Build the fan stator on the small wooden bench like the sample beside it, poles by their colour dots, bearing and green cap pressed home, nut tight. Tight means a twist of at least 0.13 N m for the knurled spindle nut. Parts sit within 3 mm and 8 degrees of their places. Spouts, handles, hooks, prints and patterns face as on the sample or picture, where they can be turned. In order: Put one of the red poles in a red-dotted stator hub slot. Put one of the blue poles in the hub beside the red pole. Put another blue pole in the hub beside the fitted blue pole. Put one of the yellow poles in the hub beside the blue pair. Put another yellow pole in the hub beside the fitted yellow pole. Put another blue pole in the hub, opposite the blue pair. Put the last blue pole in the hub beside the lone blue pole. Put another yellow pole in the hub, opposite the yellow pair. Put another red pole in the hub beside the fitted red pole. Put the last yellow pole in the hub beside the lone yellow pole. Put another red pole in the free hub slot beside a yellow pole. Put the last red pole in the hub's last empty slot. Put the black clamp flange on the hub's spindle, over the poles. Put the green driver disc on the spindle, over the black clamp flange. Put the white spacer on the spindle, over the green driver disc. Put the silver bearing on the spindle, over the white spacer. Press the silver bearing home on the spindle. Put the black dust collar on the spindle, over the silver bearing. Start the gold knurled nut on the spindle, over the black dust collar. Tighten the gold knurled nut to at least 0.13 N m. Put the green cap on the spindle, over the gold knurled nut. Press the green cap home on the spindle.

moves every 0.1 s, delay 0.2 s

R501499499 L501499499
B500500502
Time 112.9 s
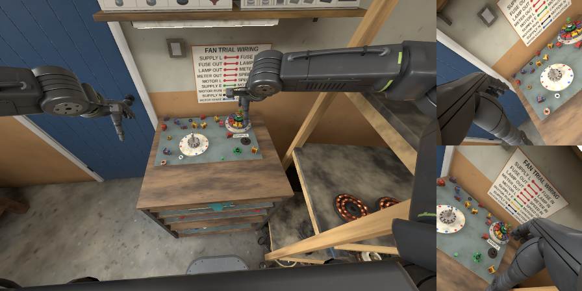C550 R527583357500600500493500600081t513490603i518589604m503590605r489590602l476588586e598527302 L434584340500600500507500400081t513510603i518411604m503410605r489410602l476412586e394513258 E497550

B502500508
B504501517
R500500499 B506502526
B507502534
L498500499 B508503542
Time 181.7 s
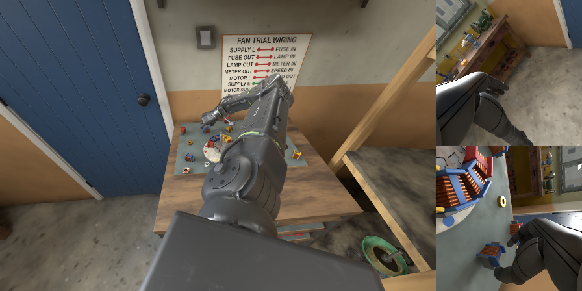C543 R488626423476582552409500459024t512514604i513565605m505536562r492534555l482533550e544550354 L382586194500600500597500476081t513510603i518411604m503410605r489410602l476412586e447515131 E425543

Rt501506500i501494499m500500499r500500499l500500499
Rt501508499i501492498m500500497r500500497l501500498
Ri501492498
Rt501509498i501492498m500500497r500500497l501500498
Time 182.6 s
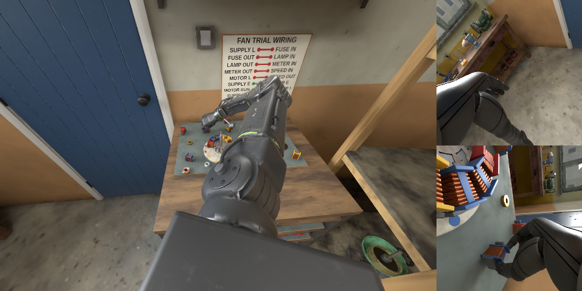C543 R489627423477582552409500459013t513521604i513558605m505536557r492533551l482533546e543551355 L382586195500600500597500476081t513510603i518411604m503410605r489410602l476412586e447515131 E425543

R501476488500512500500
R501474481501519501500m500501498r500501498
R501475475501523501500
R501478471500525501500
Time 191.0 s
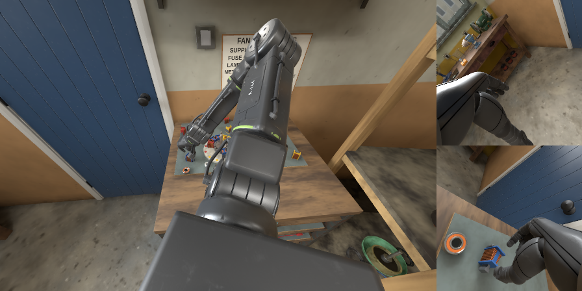C543 R472624370510597524408500540024t513514604i513565605m505537562r492534556l482533550e536522349 L382586195500600500597500476081t513510603i518411604m503410605r489410602l476412586e447515132 E425543

R501505499t500509500i500492500
R501503499i500491500
Rt500505499i500496499m500500499r500500499
Rt500508498i501492498m500500497r500500497l501500498
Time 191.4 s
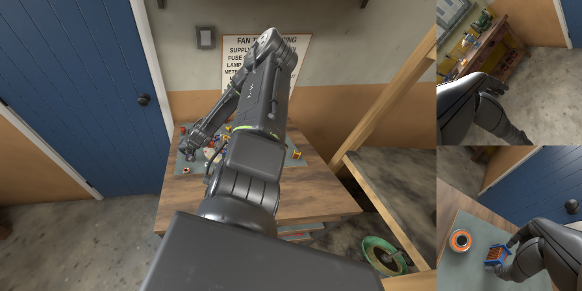C543 R473627370510597524408500540017t513519604i513560605m505537562r492534556l482533550e536525351 L382586195500600500597500476081t513510603i518411604m503410605r489410602l476412586e447515131 E425543

hold
Rm500500497
Rt501507499m500500497r500500498l501500498
Rr500500498
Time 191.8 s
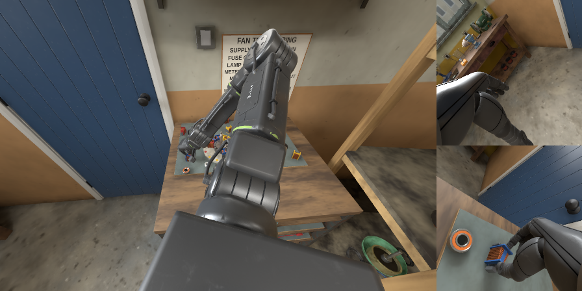C543 R473627370510597524408500540013t512521604i513558605m505537559r492534553l482533548e536526351 L382586195500600500597500476081t513510603i518411604m503410605r489410602l476412586e447515131 E425543

R501496499m500500497r499500498l500500498
R501490499r499500498l500500498
R502485499500503500500
R503483500500510500500t501508498i501492498m500500498r500501498l500501498
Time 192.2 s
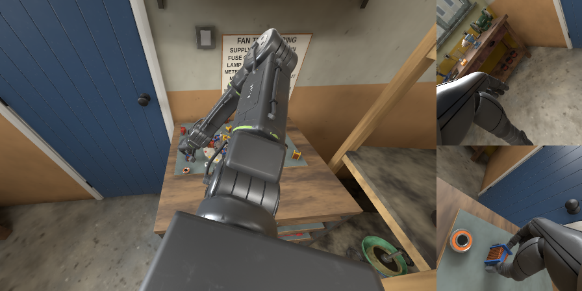C543 R473627370510597524408500540014t513521604i513558605m505537556r492534551l483533546e536526351 L382586195500600500597500476081t513510603i518411604m503410605r489410602l476412586e447515131 E425543

R504484500500516500500
R505486501500521500500
R506487500500524500500m500501499r500501498l500501499e493492498
R507488501500525500500e493495499
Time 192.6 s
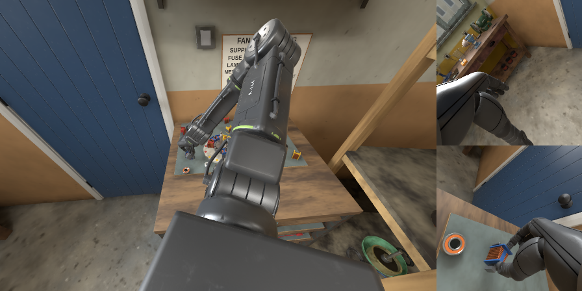C543 R473622370513597522413500550013t513522604i513558605m505537554r492535549l482534544e536522349 L382586195500600500597500476081t513510603i518411604m503410605r489410602l476412586e447515132 E425543

R508489501500525500500e494495499
R509489501501525500500e495498500
R509490502501525500500e496500501
R510491501500525500500e496500501
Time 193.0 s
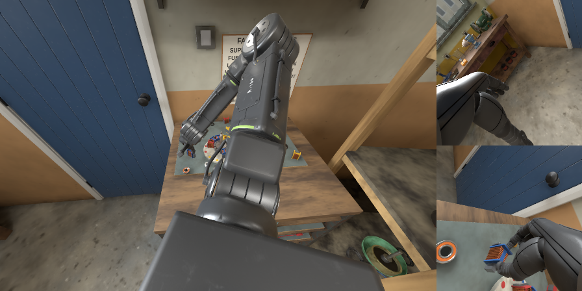C543 R476618370518597518430500572014t513522604i513558605m505538553r492535547l482535543e535520348 L382586195500600500597500476081t513510603i518411604m503410605r489410602l476412586e447515131 E425543

R511492502500525500500
R511492502500525500500
R511492502500525499500
R511492502500525499500
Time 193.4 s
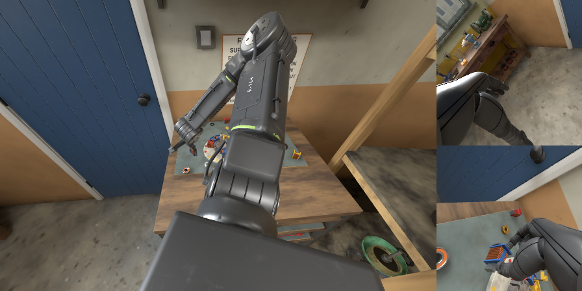C543 R479616371523597512453500588014t513522604i513558605m505538553r492535547l482535543e533519348 L382586195500600500597500476081t513510603i518411604m503410605r489410602l476412586e447515131 E425543

R512493502500525500500
R513493502500525500500e491497500
R513494502500525500500e484489498
R513494502501525499500e476483495
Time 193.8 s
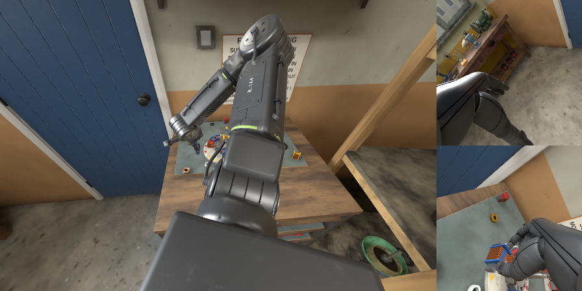C543 R482614372525597505480500598014t513522604i513558605m505538553r492535547l482535543e533520349 L382586195500600500597500476081t513510603i518411604m503410605r489410602l476412586e447515131 E425543

R512494502501525499500e473481494
R512495501500525500500e475482493
R513494502500525500500e476484493
R513495502500525500500e482489495
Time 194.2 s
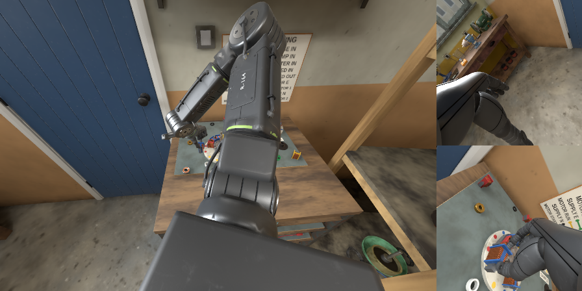C543 R486612373526597498508500600014t513522604i513558605m505538553r492535547l482535543e527516348 L382586195500600500597500476081t513510603i518411604m503410605r489410602l476412586e447515131 E425543

R514495503500525500500e483491495
R513496502500525500500e483491495
R514495502500525500500e486494496
R513496502500525500500
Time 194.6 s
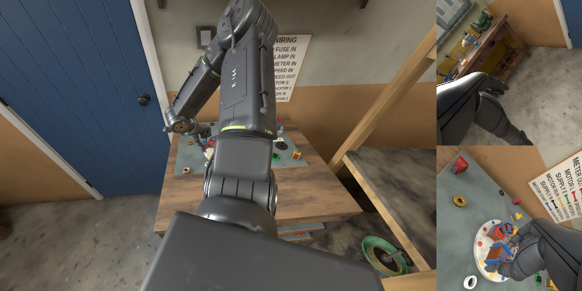C543 R490611373524597491535500594014t513521604i513558605m505538553r492535547l482535543e521511346 L382586195500600500597500476081t513510603i518411604m503410605r489410602l476412586e447515131 E425543

R514496502500525500500e492499499
R514496502500525499500e488497498
R514496503500525499500e489497498
R514496502500525500500
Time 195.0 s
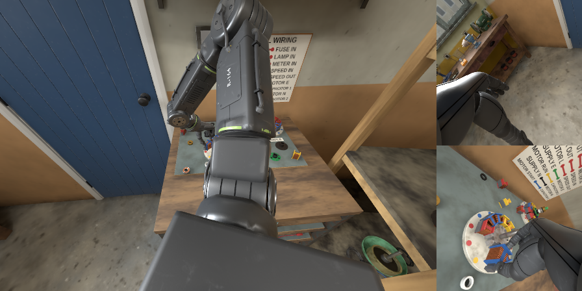C543 R494610374520597484560500580014t513521604i513558605m505538553r492535547l482535543e518510345 L382586195500600500597500476081t513510603i518411604m503410605r489410602l476412586e447515131 E425543

R514497502501525500500
R514497502500525500500e495501501
R515497502500525499500e491500500
R514497502500525500500e493501500
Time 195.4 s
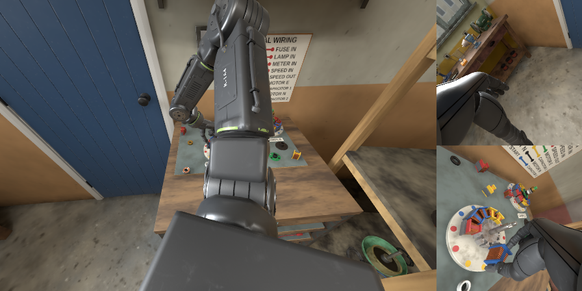C543 R498609375515597479580500560014t513521604i513558605m505538553r492535547l482535543e516509344 L382586195500600500597500476081t513510603i518411604m503410605r489410602l476412586e447515131 E425543

R514498502500525500500e493501500
R514498502500525500500e492501500
R515498502500525499500e494502501
R514498501500525499500e499504503
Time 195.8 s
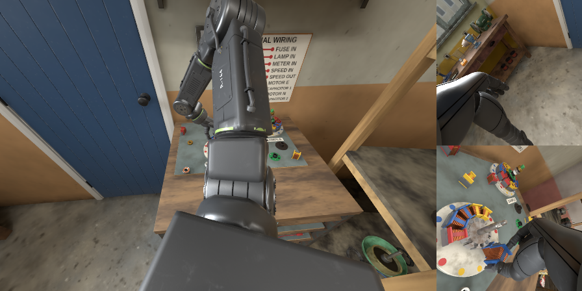C543 R502608376509597475594500535014t513521604i513558605m505538553r492535547l482535543e514509344 L382586195500600500597500476081t513510603i518411604m503410605r489410602l476412586e447515131 E425543

R514498501500525500500e504505504
R514499501500525500500e499504503
R515499501500525500500e496504503
R515499501500525500500e498504503
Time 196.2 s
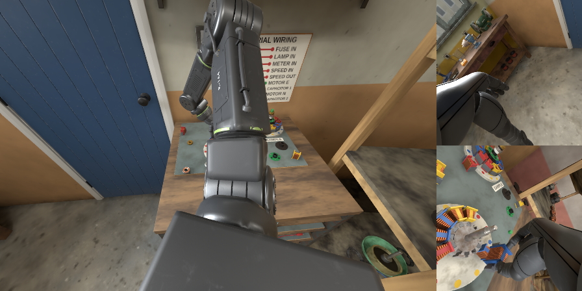C543 R506608376502596474600500507014t513521604i513558605m505538553r492535547l482535543e513510345 L382586195500600500597500476081t513510603i518411604m503410605r489410602l476412586e447515131 E425543

R514499501501525500500
R514500501501525500500
R514500502500525500500
R515501501500525500500
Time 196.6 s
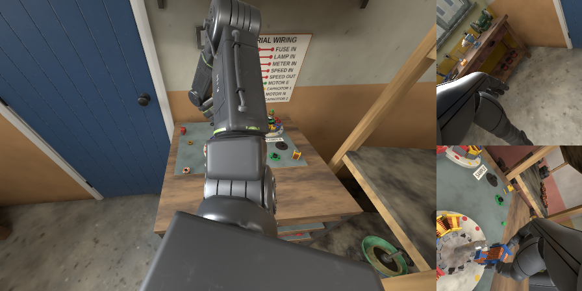C543 R511608377494597475598500479014t513521604i513558605m505538553r492535547l482535543e513511346 L382586195500600500597500476081t513510603i518411604m503410605r489410602l476412586e447515131 E425543

R514502501500525500500t500509498i501492499r500501500l500501500
R514502500500525499500
R513504500500524500500
R512506500500521500500
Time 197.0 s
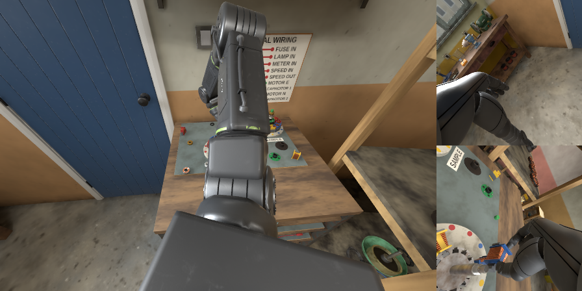C543 R515609378487597477588500452014t513522604i513558605m505538553r492536547l482535543e516514348 L382586194500600500597500476081t513510603i518411604m503410605r489410602l476412586e447515131 E425543

R510509500500516500500
R507510500500510500500
R504509499
hold
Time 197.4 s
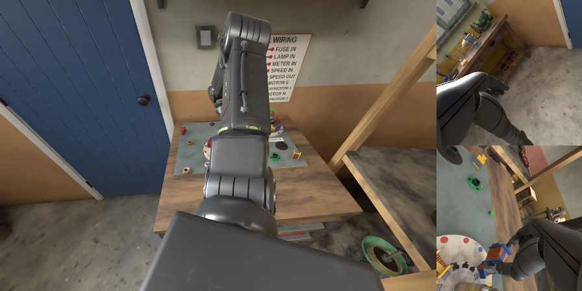C543 R518611379483597480575500434014t513522604i513559605m505538553r492536547l482535543e520517349 L382586195500600500597500476081t513510603i518411604m503410605r489410602l476412586e447515131 E425543

R501502499
hold
hold
hold
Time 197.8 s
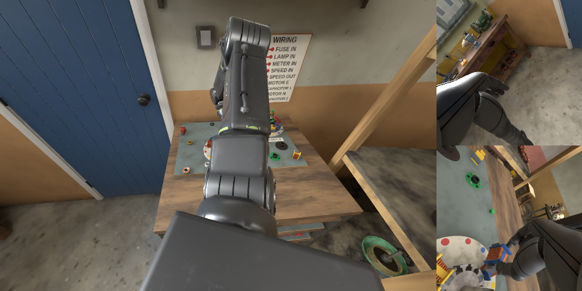C543 R519613379482597481573500432014t513522604i513559605m505538553r492536547l482535543e520519350 L382586195500600500597500476081t513510603i518411604m503410605r489410602l476412586e447515131 E425543

R500500500
R500502501
R500504501
R500505500
R500506499
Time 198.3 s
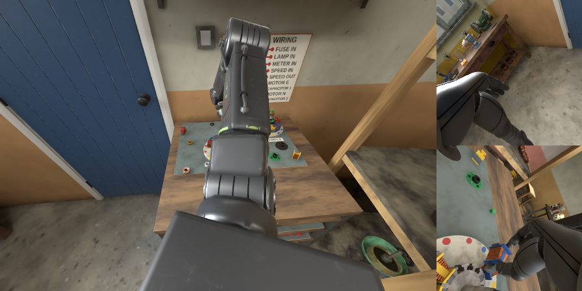C543 R518614379482597481573500432014t513522604i513559605m505538553r492536547l482535543e520520351 L382586195500600500597500476081t513510603i518411604m503410605r489410602l476412586e447515131 E425543

R501506499
R501506499
R501505499
R500505499
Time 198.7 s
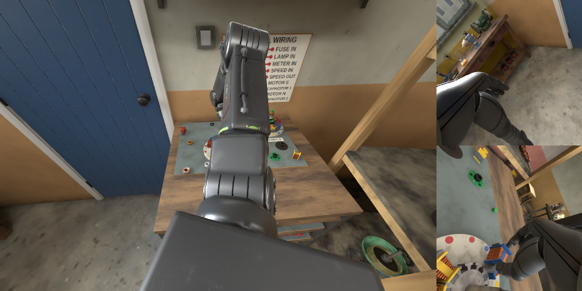C543 R518616379482597481573500432014t513522604i513559605m505538553r492536547l482535543e521521352 L382586195500600500597500476081t513510603i518411604m503410605r489410602l476412586e447515131 E425543

R500504500
R500504500
R500504500
R500505499
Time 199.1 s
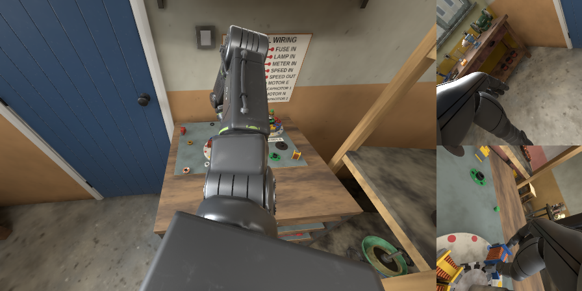C543 R518618379482597481573500432014t513522604i513559605m505538553r492536547l482535543e521523352 L382586195500600500597500476081t513510603i518411604m503410605r489410602l476412586e447515131 E425543

R501506498
R501506498
R501506499
R501506499
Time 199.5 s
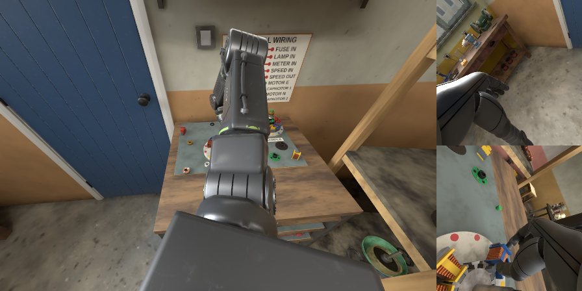C543 R518620380482597481573500432014t513522604i513559605m505538553r492536547l482535543e521524353 L382586195500600500597500476081t513510603i518411604m503410605r489410602l476412586e447515131 E425543

R501506499
R501506499t500504499i500495499
R501504499t500501500i500499500
R501502499t500499500i500501500
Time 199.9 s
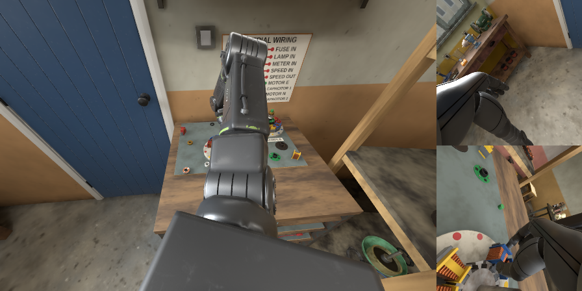C543 R518623379482596481573500432014t513522604i513559605m505538553r492536547l482535543e521526354 L382586194500600500597500476081t513510603i518411604m503410605r489410602l476412586e447515131 E425543

Rt500499500i500502500
Rt500498500i500502500
Rt500497500i500503500
Rt500498500i500502500
Rt500498500m500499504r500500502l500500502
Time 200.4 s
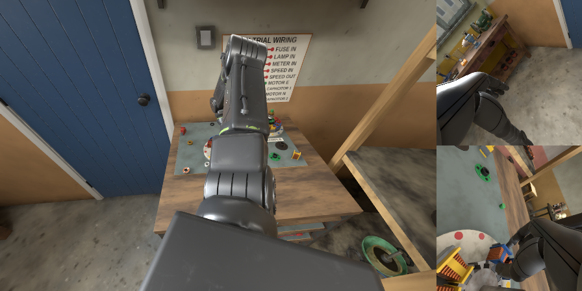C543 R518624380482597481573500432018t513519604i513562606m505538553r492536547l482535543e521527354 L382586195500600500597500476081t513510603i518411604m503410605r489410602l476412586e447515131 E425543

Rt500498500m500499506r500500503l500498504
R502494498m500499506r500499503l501497504
R505487498m500500505r500498505l501498504e496489496
R515481496500498500500l500500502
R527479495500497500500t500498500i500502500m500500502r500499504l500500501
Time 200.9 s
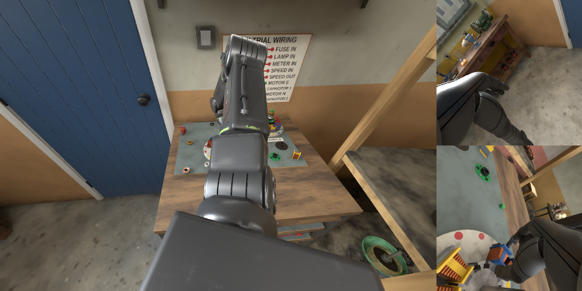C543 R518623379482597481573500432020t513517604i513563606m505537558r492536550l482533546e521527354 L382586195500600500597500476081t513510603i518411604m503410605r489410602l476412586e447515131 E425543

R543480493500495500500t500497500r500500502l500500502
R556483493500493500500m500500501
R566487493500492500500
R571490494500492500500
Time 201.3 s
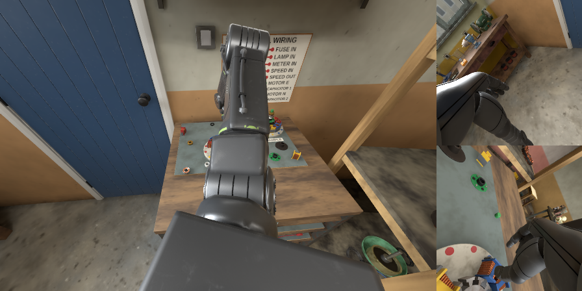C543 R525618379483597480575500434023t513515604i513564606m505536562r492534555l482533549e522521351 L382586195500600500597500476081t513510603i518411604m503410605r489410602l476412586e447515131 E425543

R573493495500492499500
R574494495500492499500
R574496495500492499500
R574497496500492499500e526506496
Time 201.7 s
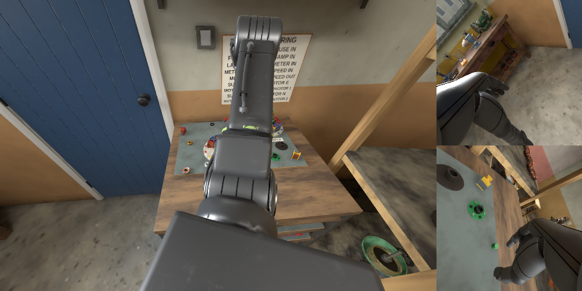C543 R547614377484596479580501440024t512514604i513565606m505537562r492534555l482533550e527517349 L382586195500600500597500476081t513510603i518411604m503410605r489410602l476412586e447515131 E425543

R574499496500491499500e528510497
R573501496500491499500e533513496
R569504497500492499500e530516497
R562506497500493499500
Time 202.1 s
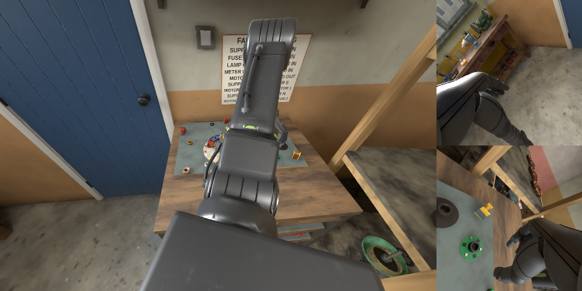C543 R571613377486596478585500448024t513514604i513565606m505537562r492534555l482533550e535519348 L382586195500600500597500476081t513510603i518411604m503410605r489410602l476412586e447515131 E425543

R551509498500494499500e523519499
R539512499500495499500e520518499
R524513499e515516500
R513513499
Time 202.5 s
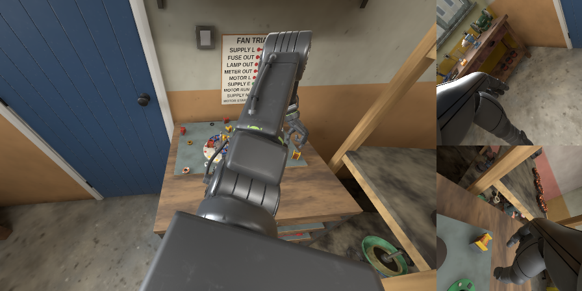C543 R591615376488596476589500454024t513514604i513565606m505537562r492534555l482533550e544524347 L382586195500600500597500476081t513510603i518411604m503410605r489410602l476412586e446515131 E425543

R505509500
hold
hold
hold
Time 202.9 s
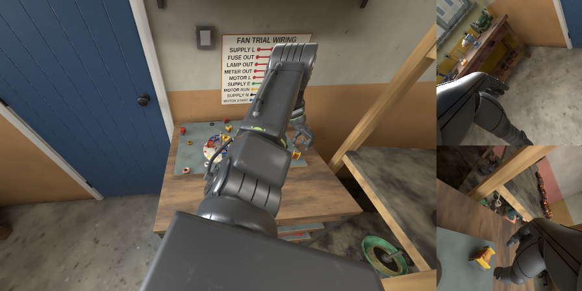C543 R597619376489596476590500457024t513514604i513565606m505537562r492534555l482533550e548528347 L382586195500600500597500476081t513510603i518411604m503410605r489410602l476412586e446515131 E425543

hold
R501507500
R501515501
R501519501
R500518501501500500500
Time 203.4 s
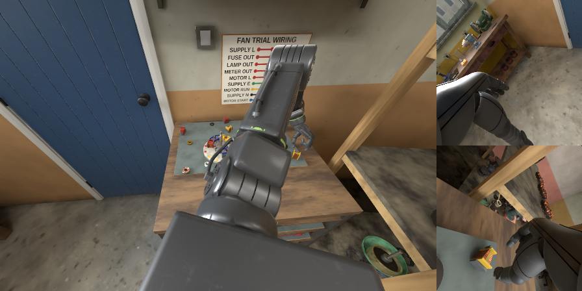C543 R597619376489597476590500457024t513514604i513565606m505537562r492534555l482533550e548529348 L382586195500600500597500476081t513510603i518411604m503410605r489410602l476412586e447515132 E425543

R500513501
R500509500t500503500i500497500
R500505499t500509500i500491500
R501503499t500504500i500495500
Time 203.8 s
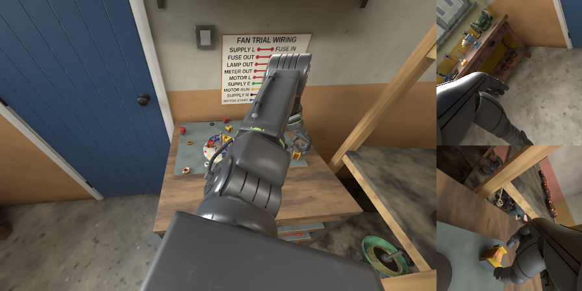C543 R597625377489597477590500457024t513514604i513565606m505537562r492534555l482533550e548534349 L382586195500600500597500476081t513510603i518411604m503410605r489410602l476412586e446515131 E425543

R501502499t500506500i500494499m500500499r500500499l500500499
Rt501508499i501492498m500500497r500500497l501500498
R500500499t501508498
Rt501509498i501491498m500500497l501500498
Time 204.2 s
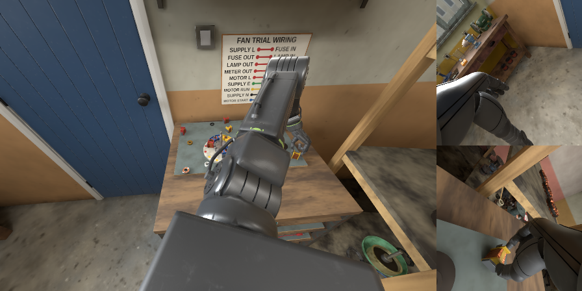C543 R598627377489597477590500457016t512519604i513558605m505537562r492534555l482533550e548535350 L382586195500600500597500476081t513510603i518411604m503410605r489410602l476412586e447515132 E425543

Rm500500497r500500498l501500498
Rr500500498
Rm500500497r500500498l500500498
hold
R500500499m500500498r500500498l500500498
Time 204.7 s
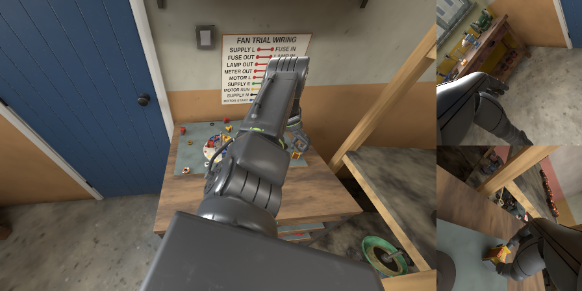C543 R597627377489597477590500457014t513521604i513557605m505537557r492534551l483533546e548535350 L382586195500600500597500476081t513510603i518411604m503410605r489410602l476412586e447515132 E425543

Rm500500498r500500498
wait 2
R499494498m500501499r499501499l500501499
R497488498500499500500
R490480497500496500500
R481474497500491500500
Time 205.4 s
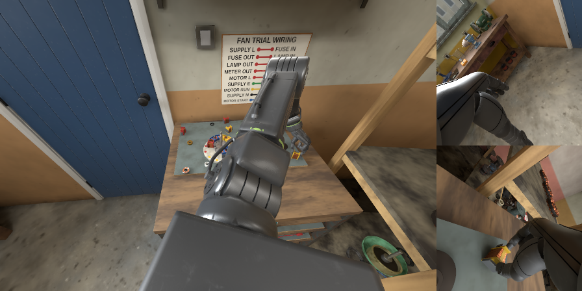C543 R597627377489597477590500457014t513521604i513557605m505537553r492534548l482533544e548535350 L382586195500600500597500476081t513510603i518411604m503410605r489410602l476412586e447515132 E425543

R466472496500486500500
R454473495500481500500r500501499l500501499
R443477495500478501500
R438480495500477501500
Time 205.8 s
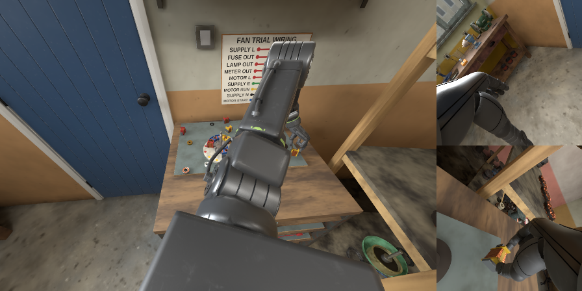C543 R592620376491597476593500464014t513521604i513557605m505538553r491535548l482534544e546526347 L382586194500600500597500476081t513510603i518411604m503410605r489410602l476412586e446515131 E425543

R435483495499477501500
R435486495499476501500
R434488495499476501500
R434490496500476501500
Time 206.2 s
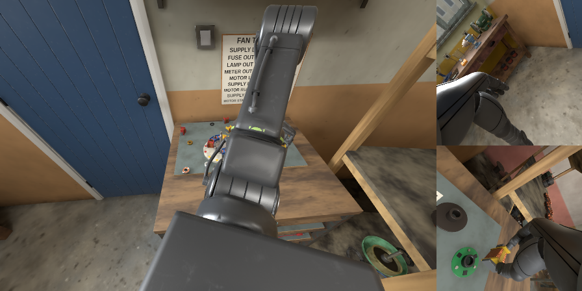C543 R573613375497597475599499488014t513521604i513557605m505538553r491535547l482535543e537512343 L382586195500600500597500476081t513510603i518411604m503410605r489410602l476412586e447515132 E425543

R434492497500476501500
R434493497500477501500
R434494498500477501500
R434496499500477501500e482494497
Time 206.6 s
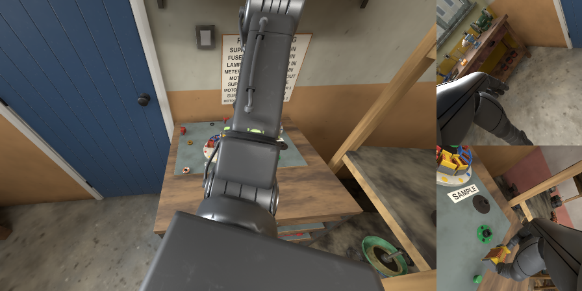C543 R552610373505597475599499515014t513521604i513557605m505538553r491535547l482535543e528504339 L382586195500600500597500476081t513510603i518411604m503410605r489410602l476412586e447515132 E425543

R433498500499476501500e497502502
R433499502500476501500e504508507
R434501504500476501500e500512511
R436504506500477501500
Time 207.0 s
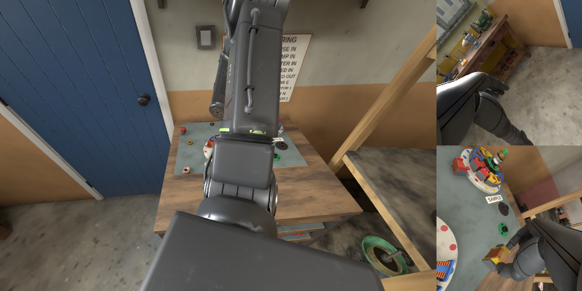C543 R531609373511596476591499540014t513521604i513557605m505538553r491535547l482535543e522502338 L382586195500600500597500476081t513510603i518411604m503410605r489410602l476412586e447515132 E425543

R442507509500479501500
R449510510500482501500
R463514511500486501500
R475516511500490502500
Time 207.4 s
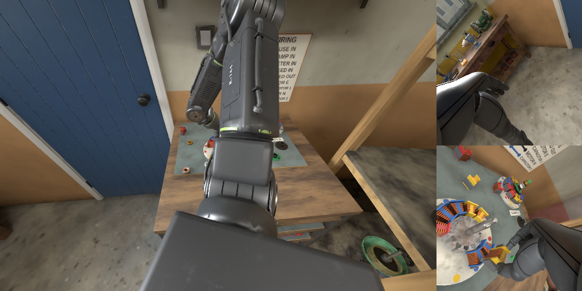C543 R510610374517596480578499563014t513521604i513557605m505538553r491535547l482535543e520506342 L382586195500600500597500476081t513510603i518411604m503410605r489410602l476412586e447515131 E425543

R487514508
R495511505
R499506502
hold
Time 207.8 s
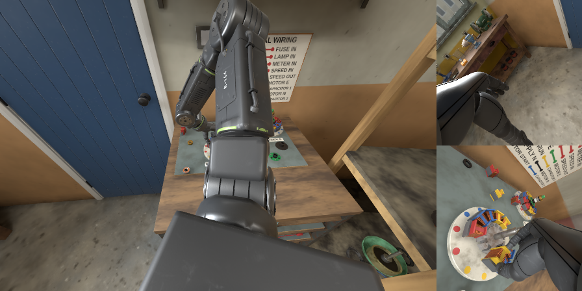C543 R500614378519596482569500573014t513521604i513557605m505538553r491535547l482535543e516512346 L382586195500600500597500476081t513510603i518411604m503410605r489410602l476412586e447515131 E425543

R500500499501500500500
hold
R501499499
hold
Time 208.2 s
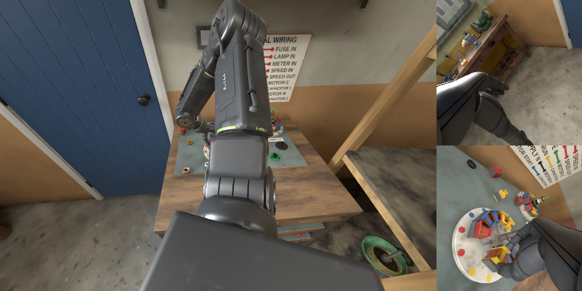C543 R499616378519597482568500573014t513521604i513557605m505538553r491535547l482535543e516513347 L382586195500600500597500476081t513510603i518411604m503410605r489410602l476412586e447515131 E425543

Rt499509498r500501500
hold
hold
hold
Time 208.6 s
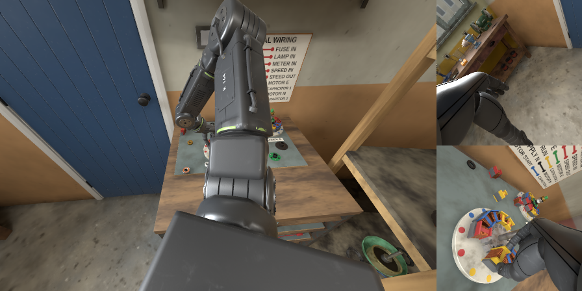C543 R499616378519597483568500573014t512521604i513557605m505538553r492536547l482535543e516513347 L382586195500600500597500476081t513510603i518411604m503410605r489410602l476412586e447515131 E425543

R502499500
R502501500500502500500
R502503500
R502504500
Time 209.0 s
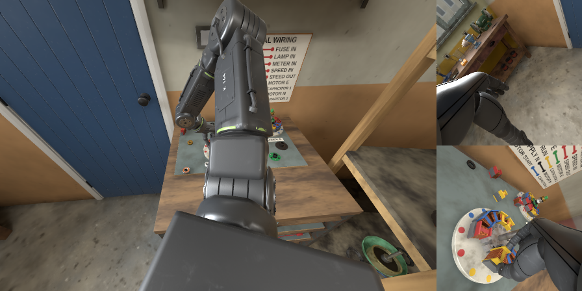C543 R499616379519597483568500573014t511521604i513557605m505538553r492536547l482535543e516513347 L382586195500600500597500476081t513510603i518411604m503410605r489410602l476412586e447515131 E425543

R502504500t502509498
R502504500
R501505500
R501505499
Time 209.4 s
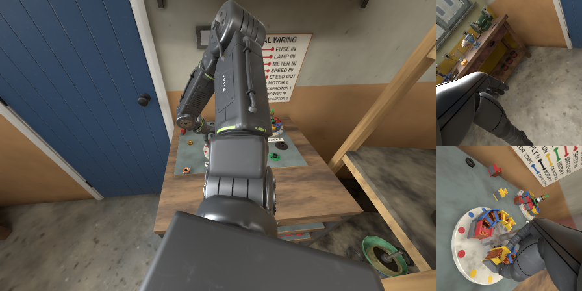C543 R500618379519597482570500572014t512521604i513557605m505538553r492536547l482535543e516515348 L382586195500600500597500476081t513510603i518411604m503410605r489410602l476412586e447515131 E425543

R501506499
R501506499
R501506499
R500506499
